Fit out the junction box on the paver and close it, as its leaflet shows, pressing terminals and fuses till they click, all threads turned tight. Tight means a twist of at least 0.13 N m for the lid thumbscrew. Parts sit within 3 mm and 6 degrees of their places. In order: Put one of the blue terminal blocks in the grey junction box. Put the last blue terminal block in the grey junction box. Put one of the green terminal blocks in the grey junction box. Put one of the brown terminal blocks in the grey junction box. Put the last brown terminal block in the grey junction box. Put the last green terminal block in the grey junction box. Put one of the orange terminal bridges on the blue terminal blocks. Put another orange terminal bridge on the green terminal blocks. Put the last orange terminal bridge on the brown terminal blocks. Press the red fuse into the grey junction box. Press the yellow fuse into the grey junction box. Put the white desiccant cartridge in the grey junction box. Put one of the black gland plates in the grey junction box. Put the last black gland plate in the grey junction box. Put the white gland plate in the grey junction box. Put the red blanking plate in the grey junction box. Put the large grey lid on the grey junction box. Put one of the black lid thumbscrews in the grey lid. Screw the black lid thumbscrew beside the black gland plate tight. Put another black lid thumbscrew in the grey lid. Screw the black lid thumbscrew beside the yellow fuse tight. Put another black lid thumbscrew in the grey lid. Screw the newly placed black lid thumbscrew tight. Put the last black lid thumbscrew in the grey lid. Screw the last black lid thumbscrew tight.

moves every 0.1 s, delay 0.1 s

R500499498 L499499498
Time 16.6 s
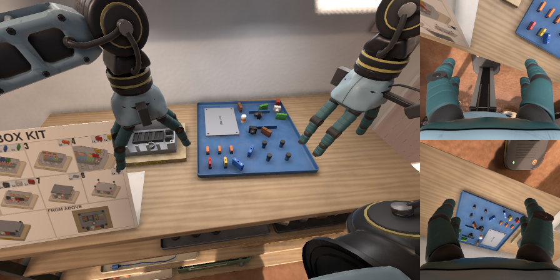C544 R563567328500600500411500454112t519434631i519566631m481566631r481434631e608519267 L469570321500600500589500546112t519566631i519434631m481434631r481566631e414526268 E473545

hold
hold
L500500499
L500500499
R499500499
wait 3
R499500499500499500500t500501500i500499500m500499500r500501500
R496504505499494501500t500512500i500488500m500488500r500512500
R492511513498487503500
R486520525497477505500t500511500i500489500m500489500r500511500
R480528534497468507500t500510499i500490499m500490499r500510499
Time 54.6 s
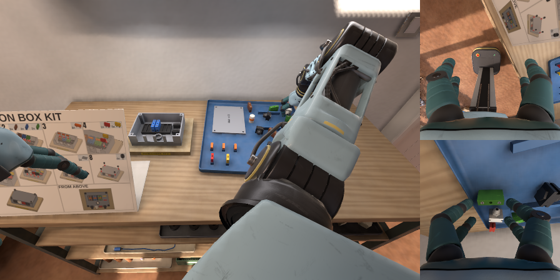C544 R588625424509594533403500526054t519465631i519535631m481535631r481465631e562534343 L428569292500600500551500586112t519566631i519434631m481434631r481566631e410526219 E441545

R500501498
Ri500494500m500494500r500506500
Rt500504500m500495500
Rt500515497i500478495m500478495r500522495
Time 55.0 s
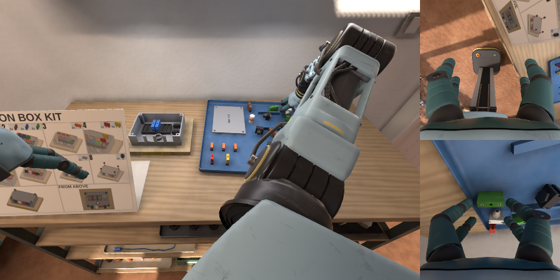C544 R588625424509594533403500526051t518465631i519532631m481532631r481468631e562534343 L428569292500600500551500586112t519566631i519434631m481434631r481566631e410526219 E441545

Rt500528492i500463485m500463485r500537485
Rt500536486i500455475m500455475r500545475
Rt500531488m500468481r500532481
Rt500535487i500457476m500480489r500520489
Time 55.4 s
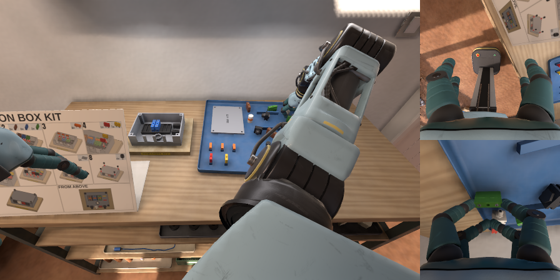C544 R588626424509594533403500526037t518471630i519524630m481505622r481495622e562534343 L428569292500600500551500586112t519566631i519434631m481434631r481566631e410526219 E441545

Rt500531489i500461480m500484492r500516492
Rt500528491i500464483m500487494r500513494
Rt500525493i500467486m500490496r500510496
Rt500521495i500471489m500494498r500506498
Rt500518496i500475491m500497499r500503499
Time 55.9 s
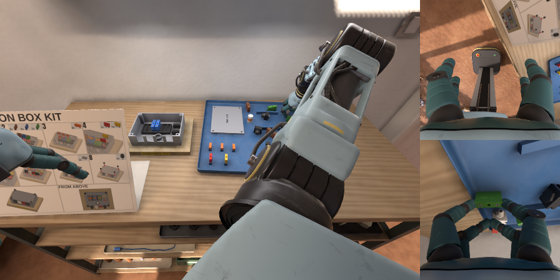C544 R588626424509594533403500526037t518471630i519525630m481506624r481495624e562534343 L428569292500600500551500586112t519566631i519434631m481434631r481566631e410526219 E441545

Rt500516497i500478493m500500501r500499500
R500498499t500518496i500475491m500497499r500502499
R500491499t500528490i500461480m500484490r500516490
R499482499t500536484i500453470m500474481r500526481
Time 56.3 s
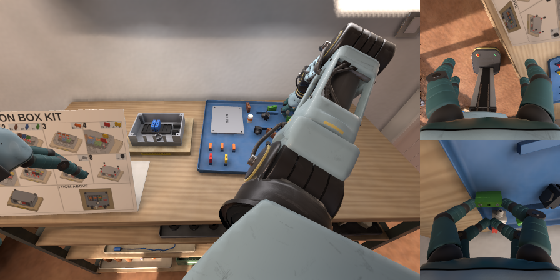C544 R588625424509594533403500526038t518471631i519525630m481507626r481493626e562534343 L428569293500600500551500586112t519566631i519434631m481434631r481566631e410526219 E441545

R496468498500499500500t501531488i500458477m500481488r500519488
R489456497499496499500t501523492i500465484m500490494r500510494
R471450495497488499500t501517496i500474490m500498499r500502499
R452450493495479499500t500520495i500469488m500494497r500507497
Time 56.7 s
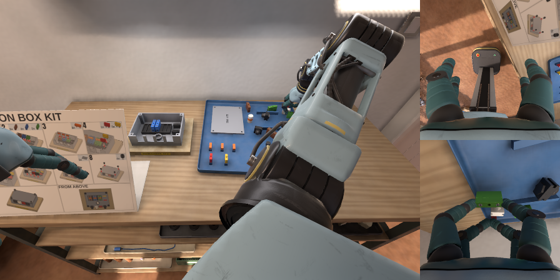C544 R587618424509594533403500525037t519472630i519525631m481505625r481495625e562529341 L428569292500600500551500586112t519566631i519434631m481434631r481566631e410526218 E441545

R433460490493472499500t500524493i500464484m500489494r500512494
R421471489493468499500t499528490i500460479m500484490r500516490
R414484487493467499500t500531488i500456475m500480487r500520487e488482495
R411492486494466499500t500533486i500453471m500477484r500523484
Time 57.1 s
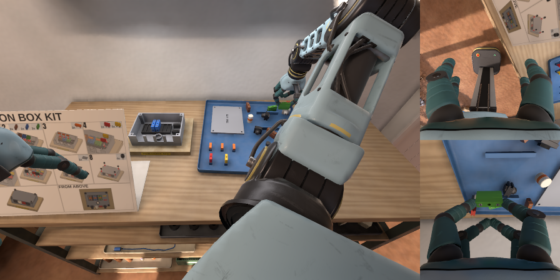C544 R570605422503596529400503501037t519472631i519525631m481506625r481495625e558518337 L428569293500600500551500586112t519566631i519434631m481434631r481566631e410526219 E441545

R410497485494466500500t500535484i500451468m500475482r500524482
R409498484495466501500
R409499483496466502500t500534485
R409499483496465503500i500452469m500476482
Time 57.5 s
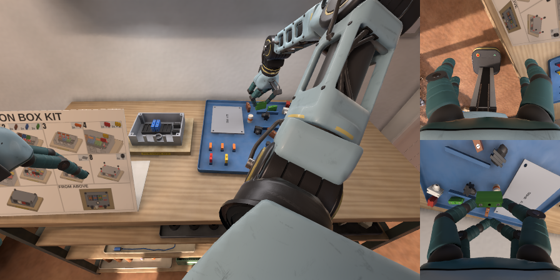C544 R543603417496597523406504466037t519473630i519526631m481505625r481495625e554514337 L428569293500600500551500586112t519566631i519434631m481434631r481566631e410526219 E441545

R409499482497465503500
R409499482498465504500
R410499482499466504500
R411499482500466505500
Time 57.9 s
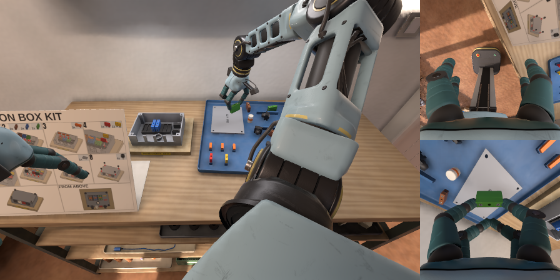C544 R512603412486598515427500432037t519473630i519526631m481505625r481495625e549516341 L428569293500600500551500586112t519566631i519434631m481434631r481566631e410526219 E441545

R412499481500466505500
R412498481501466506500
R413498481502466507500
R413498480503466508500
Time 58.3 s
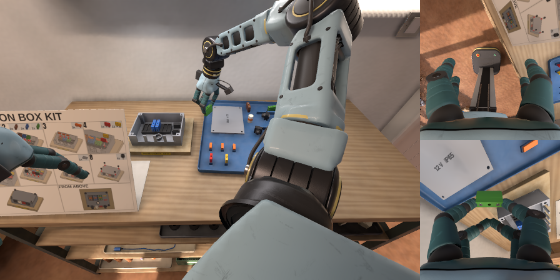C544 R488603407479597509452498412037t519473630i519526631m481505625r481495625e543520346 L428569293500600500551500586112t519566631i519434631m481434631r481566631e410525219 E441545

R416501481503468508500
R422505482504470508500
R440513485503476507500
R460518489502483506500
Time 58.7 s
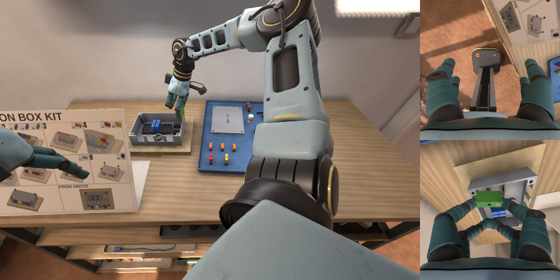C544 R459604401470595502488499401037t519473630i519526631m481505625r481495625e529526352 L429569292500600500551500586112t519566631i519434631m481434631r481566631e411525219 E441545

R479517493501490504500
R491511496501495503500
R497505498
Rt499531487i501454472m500478485r500521485
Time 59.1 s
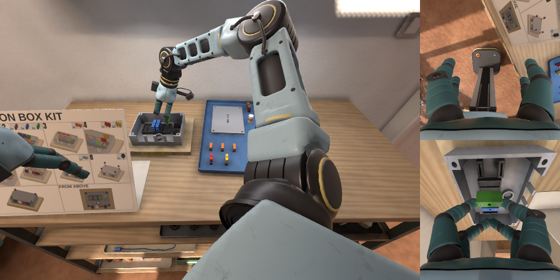C544 R452609399467594500500499400037t519473630i519526631m481505625r481495625e526529353 L429569292500600500551500586112t519566631i519434631m481434631r481566631e411525219 E441545

Rt499526491i501461480m500485491r500514491
Rt499520495i501468486m500493497r500507497
Rt500516496i502473489m500498499r500502499
Ri502473490
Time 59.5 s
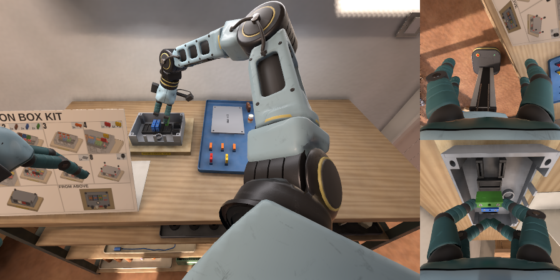C544 R451609399466594500500500400037t518472630i519526631m481506625r481495625e526529353 L429569292500600500551500586112t519566631i519434631m481434631r481566631e411525219 E441545

Ri501473490
Ri501473490
R501500498i501473490
R501506498500501500500i502473490
R501512498i502473490
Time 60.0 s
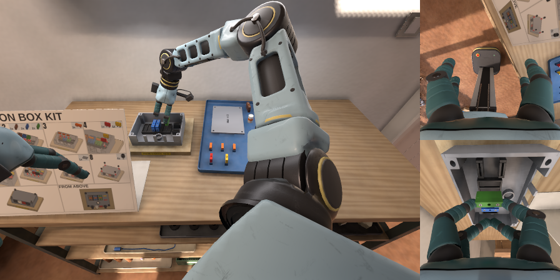C544 R452610399466594500500500400038t519472631i519526631m481507626r481494625e526529353 L429569292500600500551500586112t519566631i519434631m481434631r481566631e411525219 E441545

R501517498i502473490
R501518498i502473490
R501516498i502473490
R501513498i502473490
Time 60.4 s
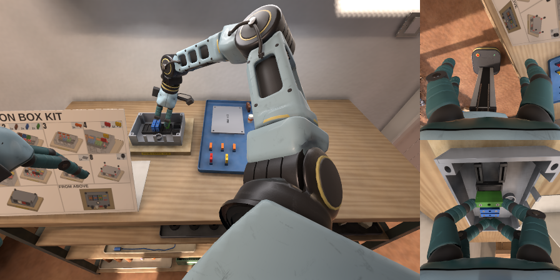C544 R452614399466594500499500400038t519472631i519526631m481507626r481494625e525531354 L429569292500600500551500586112t519566631i519434631m481434631r481566631e411525219 E441545

Ri502473490
Ri502473490
Ri502473490
Rt500517496i502473490
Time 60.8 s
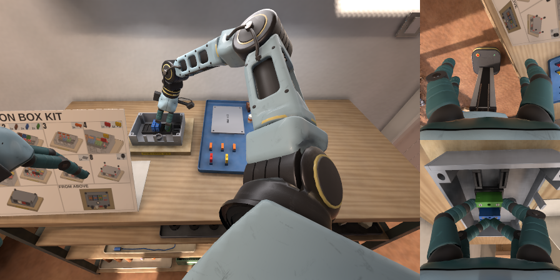C544 R452618398466594500499500400038t519472631i519526631m481507626r481494625e524532354 L429569292500600500551500586112t519566631i519434631m481434631r481566631e411525219 E441545

Ri502473490
Ri502473490
R500500498i502473490
R500502498i502473490
R500505498i502473490
R501508498t500519495i502471488m500494497r500506497
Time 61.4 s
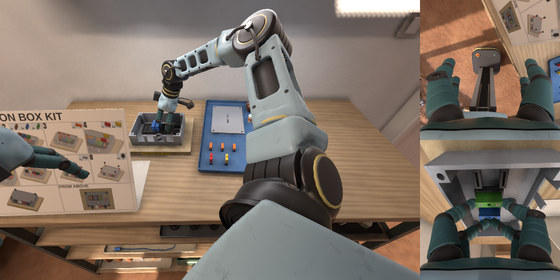C544 R452618399466594500499500400038t519472631i519525631m481507626r481494625e524532354 L429569293500600500551500586112t519566631i519434631m481434631r481566631e411525219 E441545

R501510499t500522493i502466484m500490494r500510494
R501509499499500500500t500526491i501462481m500485491r500514491
R501509499t500529489i501459477m500482488r500518488
Rt500532487i501455473m500478485r500521485
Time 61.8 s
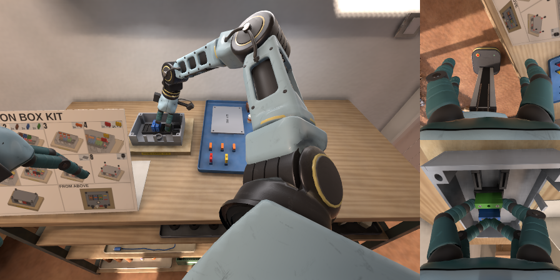C544 R451619399466594500499500400037t518472631i519525630m481506625r481495625e523533355 L429569293500600500551500586112t519566631i519434631m481434631r481566631e410526220 E441545

Rt500535485i501452468m500475482r500524482
Ri501452468
Ri501453470
Ri501453470m500476483
hold
R501506499
R501502498
R501499498t501527491i501461480m500481488r500519488
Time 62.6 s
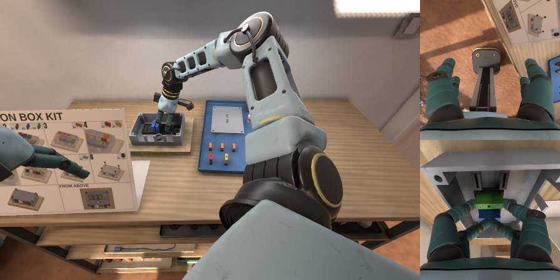C544 R451619399466594500499499400036t518472630i519525630m481505624r481495624e523533356 L428569293500600500551500586112t519566631i519434631m481434631r481566631e410526220 E441545

R501498498t500509498i500485496m500493497r500507497
Rt500499500i500501500m500501500r500499500
R501499498t500497500i500503500m500503500r500497500
Rt500495500i500504500m500505500r500495500
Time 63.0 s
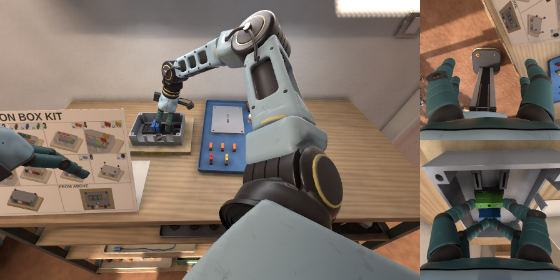C544 R452618398466594499499499400040t518471630i519527631m481507625r481493625e524533354 L429569293500600500551500586112t519566631i519434631m481434631r481566631e411526219 E441545

Rt500493500i500507500m500518504r500482504
Rt500493500m500520505r500480505
Rt500499501i500503501m500519505r500481505
R501498498t501503500m500515503r500485503
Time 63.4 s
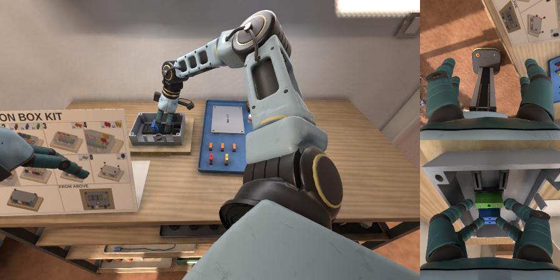C544 R452618398466594499499499400053t518463630i519533631m481521629r481480628e524533355 L429569293500600500551500586112t519566631i519434631m481434631r481566631e411525219 E441545

R500493499t501504501r500486503
R501484499t501500500i500502500m500507501r500490501
R507475498500499500500r500495500
R518469498500498500500t500498500r500498500
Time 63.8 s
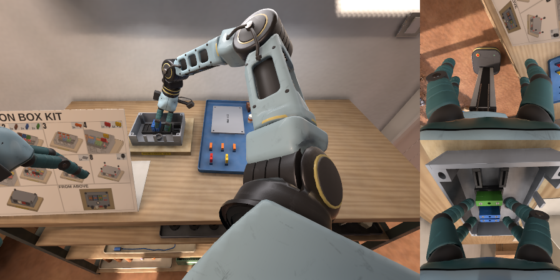C544 R452616398466594499499499400051t519466631i519534631m481533631r481466631e524532354 L429569292500600500551500586112t519566631i519434631m481434631r481566631e411525218 E441545

R538472497500494500500
R558479497500490500500m500501500
R573488496499487501500
R580496494499486501500
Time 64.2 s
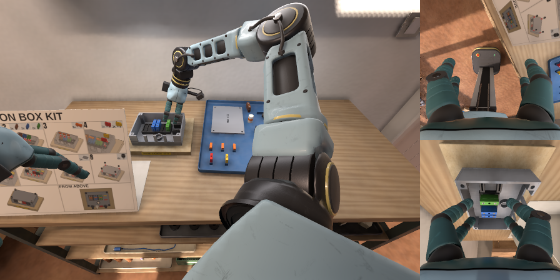C544 R464608399465594498505500400054t519465631i519535631m481534631r481465631e535530353 L429569293500600500551500586112t519566631i519434631m481434631r481566631e411525219 E441545

R581500492498485501500e554507482
R581502490498484500500
R583502491498484500500
R586500493499485500500
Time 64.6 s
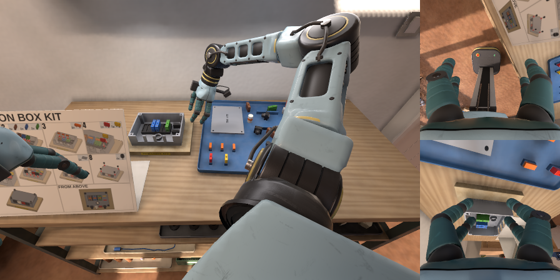C544 R488607397464593492520499402054t519465631i519535631m481535631r481465631e553532347 L428569292500600500551500586112t519566631i519434631m481434631r481566631e410525218 E441545

R588500494499485501500
R589499495499486502500
R588499495499485502500
R588499495499485502500
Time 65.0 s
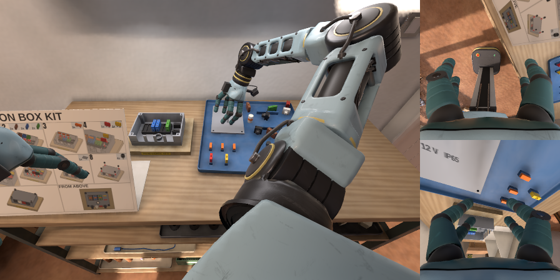C544 R517607396464592485537499407054t519465631i519535631m481535631r481465631e564527339 L428569293500600500551500586112t519566631i519434631m481434631r481566631e410526219 E441545

R587500495499485502500
R586502495499486502500
R582509495499486502500
R575517495499487502500
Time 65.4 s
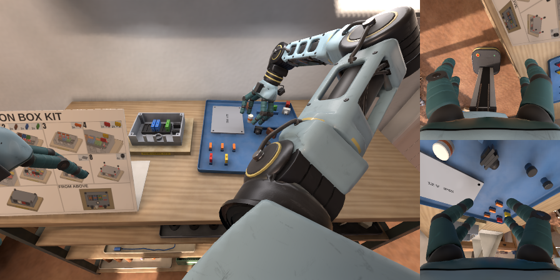C544 R540608396464591479549499413054t519465631i519535631m481535631r481465631e567528336 L428569293500600500551500586112t519566631i519434631m481434631r481566631e410526219 E441545

R556524496499489502500
R537526496500492501500
R519521497500495500500
R509514498
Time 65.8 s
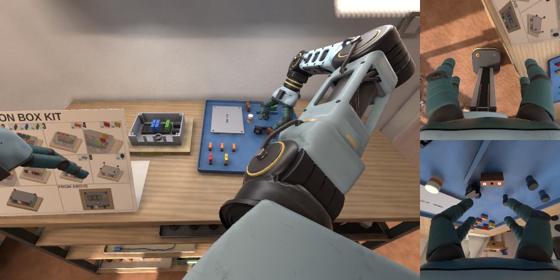C544 R556615395464590474558500419054t519465631i519535631m481535631r481465631e568534338 L428569293500600500551500586112t519566631i519434631m481434631r481566631e410526219 E441545

hold
hold
hold
hold
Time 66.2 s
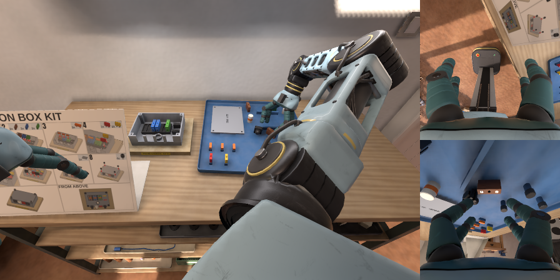C544 R558617395465590474559500419054t519465631i519535631m481535631r481465631e568537339 L428569293500600500551500586112t519566631i519434631m481434631r481566631e410526219 E441545

hold
R500505499
R500510500
R500515500
R500517500
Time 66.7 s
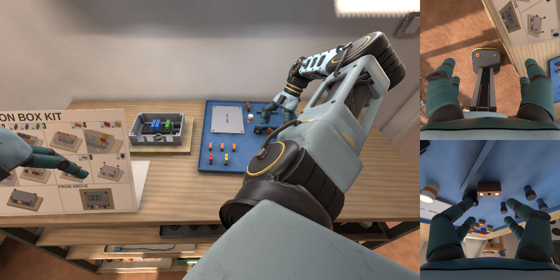C544 R558619395465590474559500420054t519465631i519535631m481535631r481465631e568537340 L428569293500600500551500586112t519566631i519434631m481434631r481566631e410526219 E441545

R501515499
R500512498
R500507498501499500500
hold
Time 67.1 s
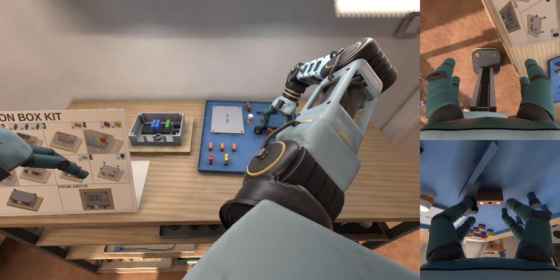C544 R558624395465590474559500420054t519465631i519535631m481535631r481465631e567540341 L428569292500600500551500586112t519566631i519434631m481434631r481566631e410526219 E441545

hold
R501500499500500500500t500506500i500494500m500494500r500506500
Rt500503500i500495500m500495500r500505500
Rt500515497i500478495m500478495r500522495
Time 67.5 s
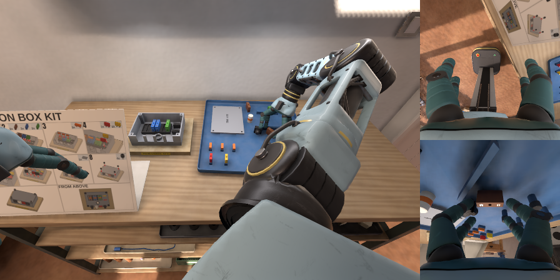C544 R558625395465590474560500420050t519467631i519533631m481533631r481466631e567540341 L428569293500600500551500586112t519566631i519434631m481434631r481566631e410526219 E441545

Rt500505500i500495500m500495500r500505500
Rt500501500i500499500m500496500r500504500
Rt500511498i500483496m500488497r500512497
Rt500524491i500464484m500469485r500531486
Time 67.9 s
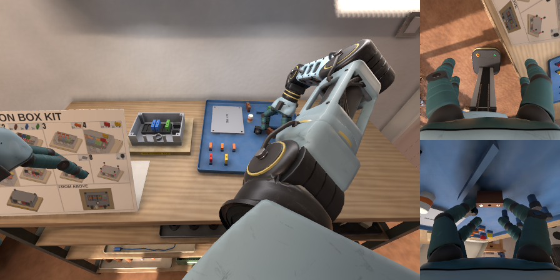C544 R558625395465590474560500420041t519471631i519529631m481524631r481476630e567541342 L428569292500600500551500586112t519566631i519434631m481434631r481566631e410526219 E441545

Rt500531487i500454475m500460476r500540477
Rt500526490i500460480m500475486r500525486
Rt500523493i500464485m500489495r500511495
Rt500517496i500472491m500496500r500504500
Rt500513498i500477494m500501502r500499502
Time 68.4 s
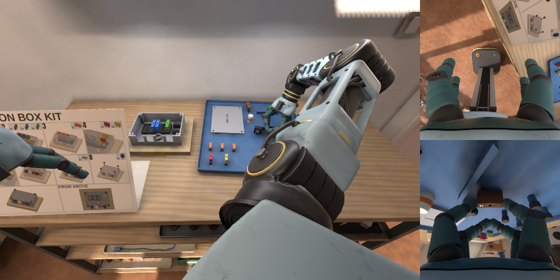C544 R558625395465590474560500420037t519474630i519527631m481505624r481494624e567541342 L428569292500600500551500586112t519566631i519434631m481434631r481566631e410526219 E441545

Rt500510498i500482495m500505502r500495502
Rt500508499i500486497m500507503r500493503
Rt500507499i500488497m500509503r500491503
R500498498t500509499i500485497m500505502r500495502
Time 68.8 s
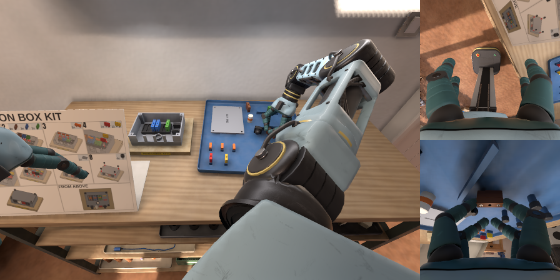C544 R558625395465590474560500420039t519472631i519527631m481510627r481489627e567541342 L428569293500600500551500586112t519566631i519434631m481434631r481566631e410526219 E441545

R500491498t500520494i500470489m500487494r500513494
R500482498t500531487i500455476m500470481r500530481
R500469499t499536483i500449468m500466475r500535475
R500459498t499536482i500448466m500473479r500528479
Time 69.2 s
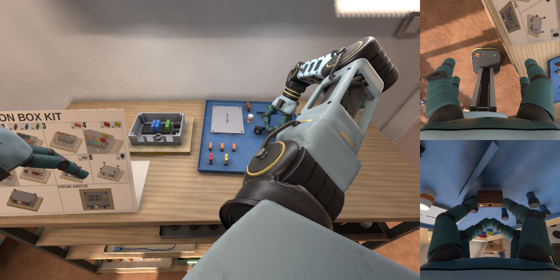C544 R558622395465590474560500420037t519474631i519527631m481505625r481494625e567540341 L428569292500600500551500586112t519566631i519434631m481434631r481566631e410526218 E441545

R500453498t500535483m500474480r500527480
R500452498
R500458498
R500466499
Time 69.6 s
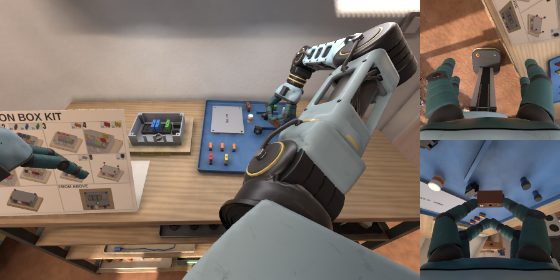C544 R558607395465590474560500420036t519474630i519527631m481504624r481495625e569532337 L428569293500600500551500586112t519566631i519434631m481434631r481566631e410526219 E441545

R500477499
R500486499
hold
hold
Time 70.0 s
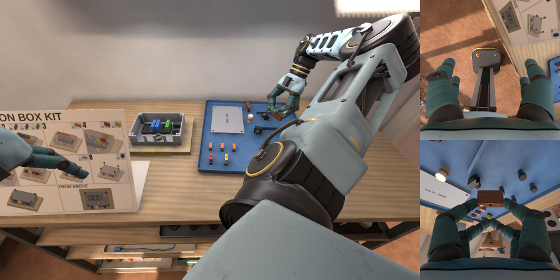C544 R558601395465590474560500420036t519474630i519527631m481504624r481495625e569530336 L428569293500600500551500586112t519566631i519434631m481434631r481566631e410526219 E441545

hold
hold
B500500501
B499497509
B498491524
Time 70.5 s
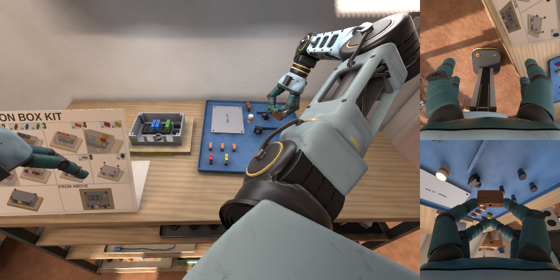C544 R558601395465590474560500420036t519474630i519527631m481504624r481495625e569530336 L428569293500600500551500586112t519566631i519434631m481434631r481566631e410526219 E441545

B497485542
B496481556
B496478565
B496476569
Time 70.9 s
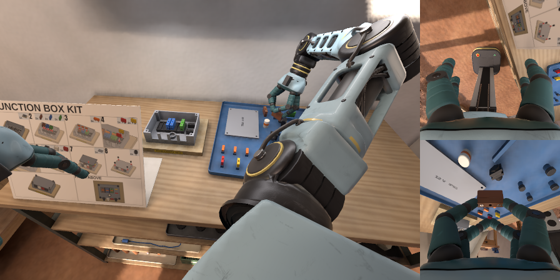C544 R558601395465590474560500420036t519474630i519527631m481504624r481495625e570530334 L428569293500600500551500586112t519566631i519434631m481434631r481566631e409526221 E441545

B496476568
B496479561
B497484549
B498489533
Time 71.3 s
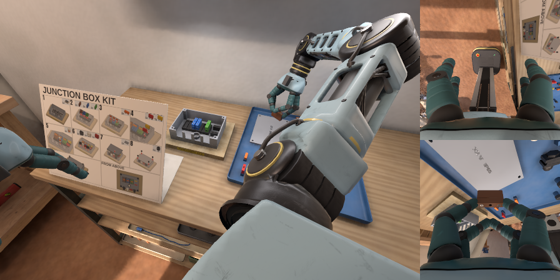C544 R558601395465590474560500420036t519474630i519527631m481504624r481495625e568530336 L428569292500600500551500586112t519566631i519434631m481434631r481566631e410526218 E441545

B499495515
hold
hold
hold
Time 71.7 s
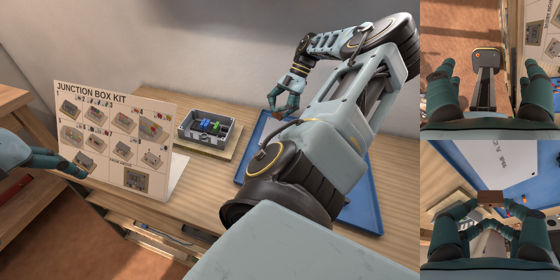C544 R558601395465590474560500420036t519474630i519527631m481504624r481495625e569530336 L428569292500600500551500586112t519566631i519434631m481434631r481566631e410526218 E441545

hold
hold
R494500498502495499500
R485499498505489499500
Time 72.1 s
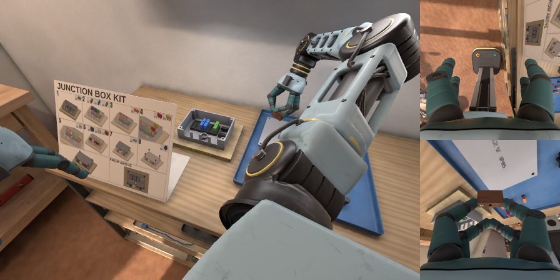C544 R558601395465590474560500420036t519474630i519527631m481504624r481495625e569530336 L428569293500600500551500586112t519566631i519434631m481434631r481566631e410526219 E441545

R474500497508479498500
R464500497510471497500t499534484i501448465
R457501498512464496500
R453501499512461496500
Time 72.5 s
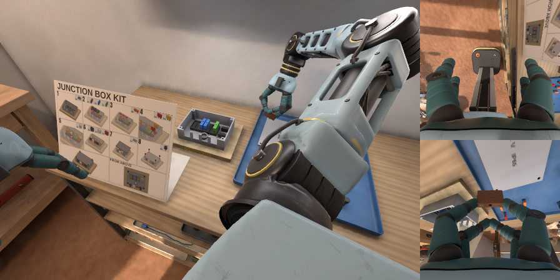C544 R548602395475593474579504439036t519474630i519527631m481504624r481495625e568527336 L428569293500600500551500586112t519566631i519434631m481434631r481566631e410526219 E441545

R452501500511459496500
R452501500509458496500
R452501500507458495500
R452501501505457495500
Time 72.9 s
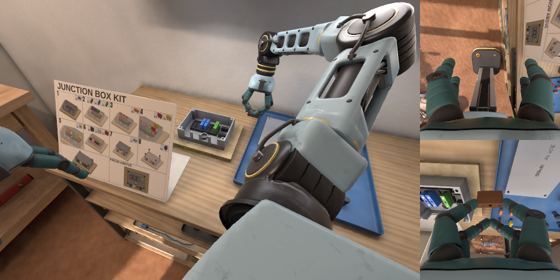C544 R536602395489596476596505474036t518474630i519527631m481504624r481495625e565527337 L428569293500600500551500586112t519566631i519434631m481434631r481566631e410526219 E441545

R452500502504457495500
R452500503502457495500
R453500504501458495500
R454500504499459494500e476563529
